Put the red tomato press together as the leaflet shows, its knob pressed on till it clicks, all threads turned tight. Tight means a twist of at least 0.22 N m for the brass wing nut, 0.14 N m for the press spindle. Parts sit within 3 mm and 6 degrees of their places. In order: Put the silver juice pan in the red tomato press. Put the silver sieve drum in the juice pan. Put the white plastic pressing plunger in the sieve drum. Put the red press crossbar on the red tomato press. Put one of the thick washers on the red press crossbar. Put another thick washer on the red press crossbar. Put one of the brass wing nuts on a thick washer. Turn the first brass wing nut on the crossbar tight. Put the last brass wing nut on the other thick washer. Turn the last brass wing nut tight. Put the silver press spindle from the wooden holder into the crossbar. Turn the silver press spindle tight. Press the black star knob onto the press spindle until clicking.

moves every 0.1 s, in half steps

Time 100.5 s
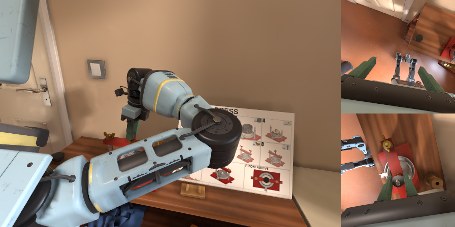C522 R468583391479598506531501595029e525546329 L347538391500600500599500488110e281520376

R499498502500502500500
hold
hold
R499498502500500500510
R499498502500500500509
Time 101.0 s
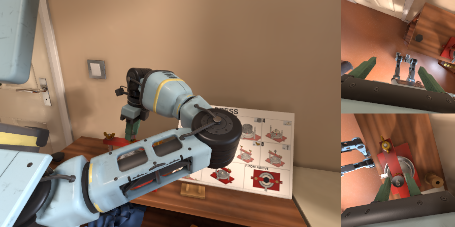C522 R468583391479598506532501595038e525546329 L347538391500600500599500488110e281520376

hold
hold
R501500498500494500500
R501500498501474498500
R500500500500448497500
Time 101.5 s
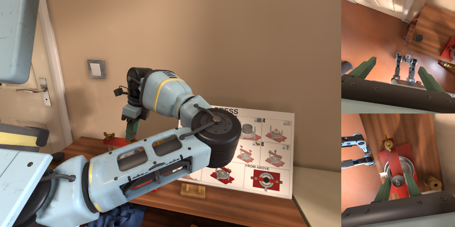C522 R468583391480598504520500598038e525546329 L347538391500600500599500488110e281520376

R500502500498422496500
R500500500500404497500
R500500497501398496500
R500500497503396497500e486494528
R501500498503396497500
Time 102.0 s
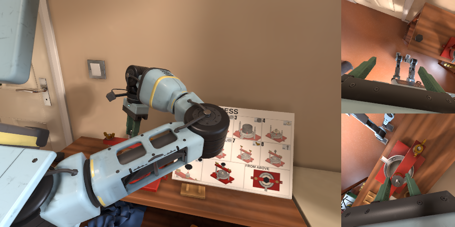C522 R468583391486598489435499576038e522546337 L347538391500600500599500488110e281520376

R503500500504396495500
R502500501505396497500
R500502500504396498500e489496519
R500500500504396498500
R502500501506396500500
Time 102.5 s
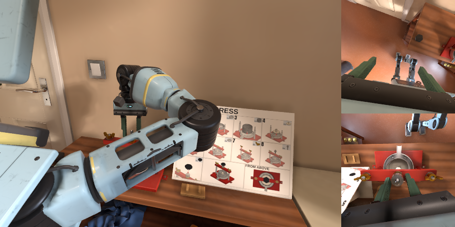C522 R468583391501599487401499490038e519546343 L347538391500600500599500488110e281520376

R502500501504396501500
R500500500503396503500e499506504
R500500500503396503500
R500500500503394503500e505506494
R502500501503396503500
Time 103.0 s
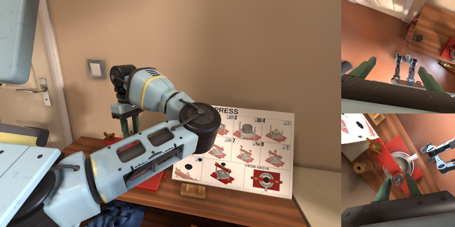C522 R468583391507600495454499411038e519548343 L347538391500600500599500488110e281520376

R502500501502396504500
R500502500500398506500e506506490
R500502500499396504500
R500500500499396504500
R500500500499396504500
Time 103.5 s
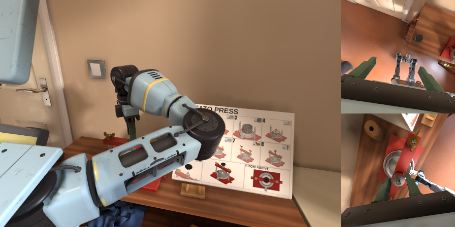C522 R468583391503600501547500412038e521551341 L347538391500600500599500488110e281520376

R500500500497398503500
R500500500497396503500e501506498
R500500500497396503500
R500500500496398502500
R500502500497414500500e497500503
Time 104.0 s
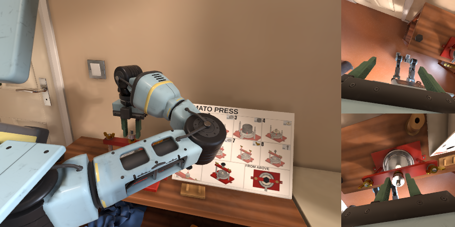C522 R468583391499600500599501487038e521554341 L347538391500600500599500488110e281520376

R499500502497432500500e500488497
R498498499498462499500
hold
R500500500500498500500
R502500501500500500482
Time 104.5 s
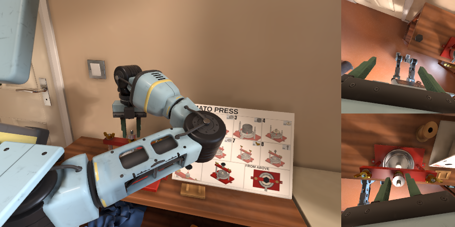C522 R468583391499600499599501511038e521552341 L347538391500600500599500488110e281520376

hold
hold
R498500499
R498500499500504500500
R498500499500526500500
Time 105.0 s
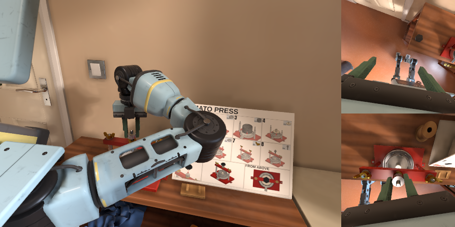C522 R469583391500600499600500507029e521552341 L347538391500600500599500488110e281520376

R498502499500552500500e500492497
R498502499500578500500
R498502499500596500500
R498502499500604500500e500492497
R497502500500604500500
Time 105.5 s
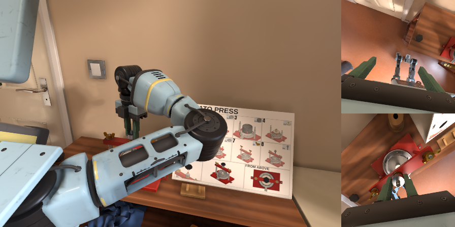C522 R469583391500600499575500433029e521550340 L347538391500600500599500488110e281520376

R497502500500606500500
R496502499500606500500e501488493
R494502500500606500500
R496502502500604500500
R496502502502606501500
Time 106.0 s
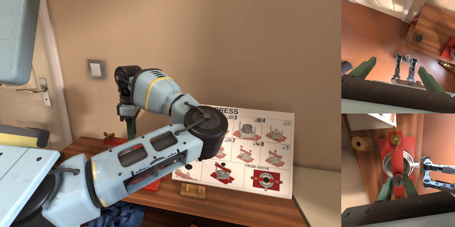C522 R469583391500600499487499401029e521548339 L347538391500600500599500488110e282521376

R496502502502606501500e500492497
R495502503502606501500
R495502503502606501500
R496502505502604501500e498488496
R496502505502604501500
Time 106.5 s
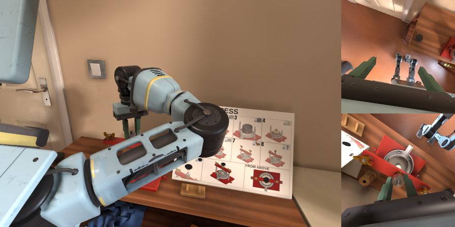C522 R469583390500600499411499455029e521546338 L347538391500600500599500488110e281520376

R496502505502606501500
R496502505502606501500
R498502506502606501500e498488496
R498502506500606500500
R499502504501606498500
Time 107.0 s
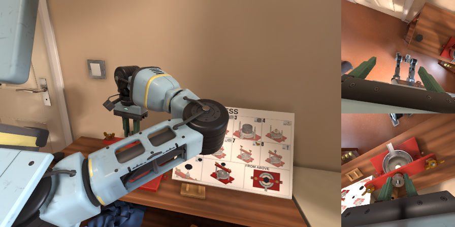C522 R468583390499600499413500549029e521544337 L347538390500600500599500488110e281520376

R499502504501606498500
R499502504500606500500
R500502506500606500500e498488496
R502502504500606500500
R500502503500604500500
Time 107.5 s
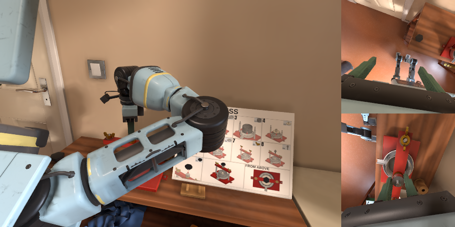C522 R468583391499600499491501600029e521542336 L347538391500600500599500488110e281521376

R500500503500588500500
R500500503500568500500
R502500501500540500500
Re498494499
hold
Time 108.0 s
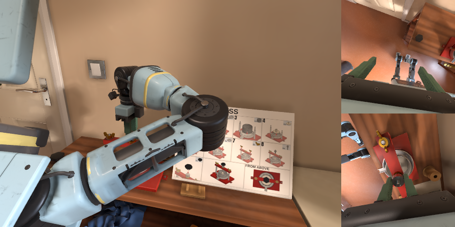C522 R468584391499600500532501595029e521541336 L347538391500600500599500488110e281520376

hold
R502500501500500500510
R502500501500500500509
hold
hold
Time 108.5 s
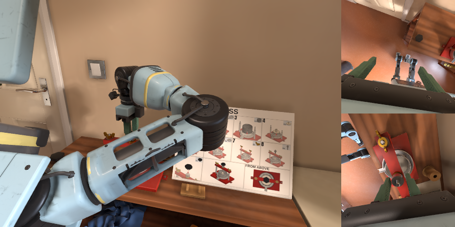C522 R469584391499600500532501595038e521541336 L347538391500600500599500488110e281520376

R498500499500496500500
R498500499500474500500
R500502500500448500500
R502500501500422500500
R500500500500404500500e500504503
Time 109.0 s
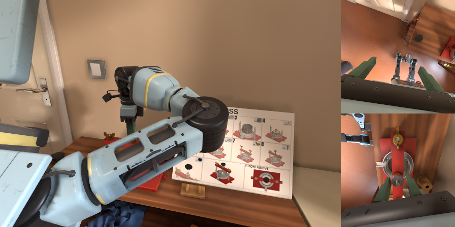C522 R468584391499600499487501599038e521542336 L347538391500600500599500488110e281520376

R500500500501398498500
R500500500501398498500
R500500500500396500500e499506504
R500500500500396500500
R500500500500396500500
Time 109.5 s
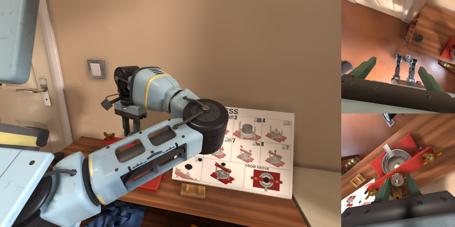C522 R468584391499600500411500546038e521544337 L347538391500600500599500488110e281520376

R500500500500396500500
R500500500500396500500e500506503
R500500500500396500500
R500500500500396500500
R500500500500396500500e500506503
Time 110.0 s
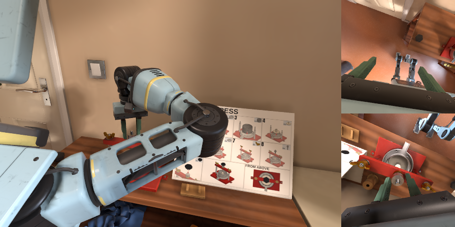C522 R468584391499600499412499452038e521546338 L347538391500600500599500488110e281520376

R500500500500396500500
R500500500500396500500
R500502500500396500500e500508503
R500500500500396500500
R500500500500398500500e501502498
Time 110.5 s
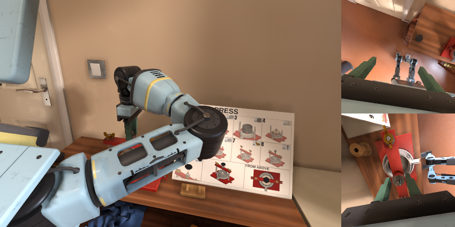C522 R468584391499600499490499400038e521548339 L347538391500600500599500488110e281520376

R500500500500396500500
R500500500500396500500
R500500500500396500500
R500500500500396500500e500506503
R500500500500396500500
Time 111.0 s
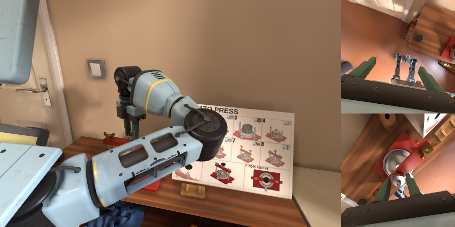C522 R468583391499600500577500436038e521550340 L347538391500600500599500488110e281520376

R500500500500396500500
R500502500500400500500e499508504
R500500500500414500500
R500500500500432500500
R500500500500462500500
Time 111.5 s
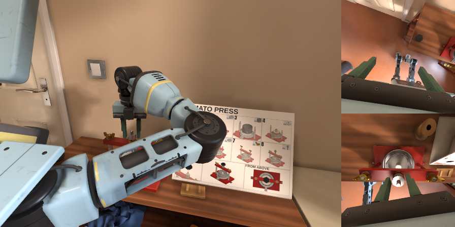C522 R468584391499600499600501508038e521552341 L347538391500600500599500488110e281520376

hold
hold
R500500500500500500482
hold
hold
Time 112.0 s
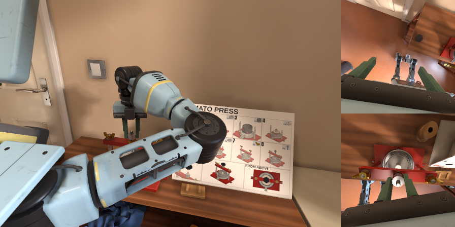C522 R469584391499600499599501510029e521553341 L347538391500600500599500488110e281520376

hold
R498500499500504500500
R498500499500526500500e498492499
R498500499500552500500
R497500500500578500500
R497500500500596500500e498490499
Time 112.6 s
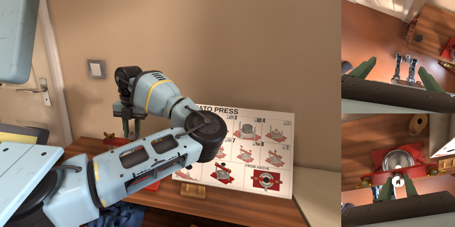C522 R469584391499600500597501475029e521552340 L347538391500600500599500488110e281520376

R497500500500604500500
R497500500500606500500
R497500500500604500500e500492497
R497500500500604500500
R496500502500604500500
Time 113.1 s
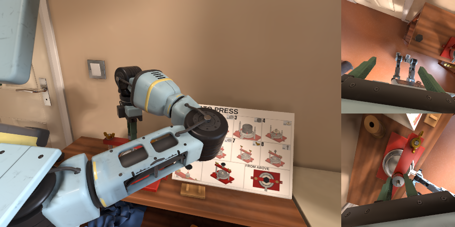C522 R469584391500600500535500406029e521549339 L347538391500600500599500488110e281520376

R496500502500606500500e500490497
R496500502500606500500
R496500502502606501500
R496500502502604501500e498492499
R496500502502604501500
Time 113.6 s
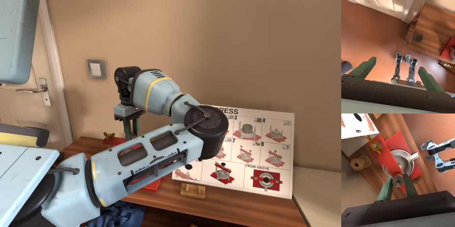C522 R469584391500600499442499419029e521548338 L347538391500600500599500488110e281520376

R496500505502606501500e498486496
R496500505502606501500
R496500505502606501500
R496500505502606501500
R499500504502606501500e498488496
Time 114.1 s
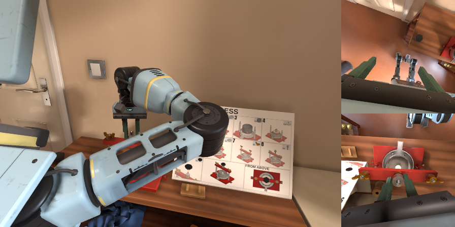C522 R469584391500600499400500502029e521546338 L347538391500600500599500488110e281520376

R499500504502606501500
R499500504502606501500
R499500504502606501500
R499500504500606500500e500488494
R499500504500606500500
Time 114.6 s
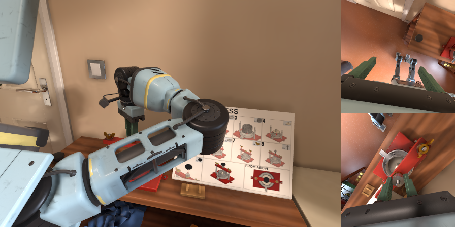C522 R468584391499600499445500584029e521543337 L347538391500600500599500488110e281520376

R500500503501606498500
R500500503501602498500
R500500503500588500500
R500500503500568500500e500488494
R500500503500538500500
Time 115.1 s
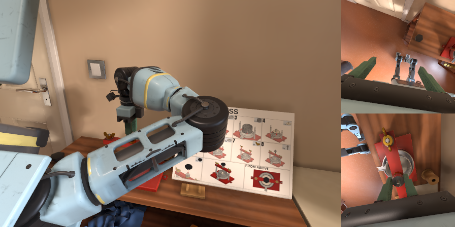C522 R468584391499600499526501596029e521541336 L347538391500600500599500488110e281520376

hold
hold
R500500503500500500510
R500500503500500500509
R500500500
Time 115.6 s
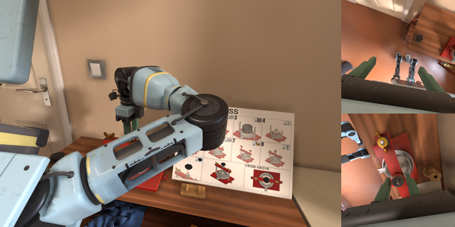C522 R468584391499600499532501595038e520540336 L347538391500600500599500488110e281520376

hold
R500500500500494500500
R500500500500474500500
R500500500500448500500
R500500500500422500500
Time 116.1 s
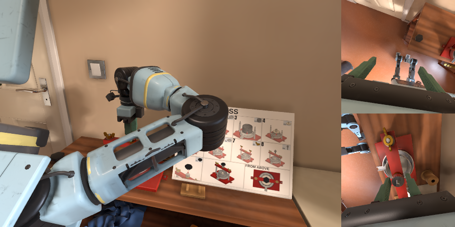C522 R468584391499600499513501599038e521541336 L347538391500600500599500488110e281520376

R500500500500404500500
R500500500500398500500e502506501
R500500500502398501500
R500500500502396501500
R500502500501396498500
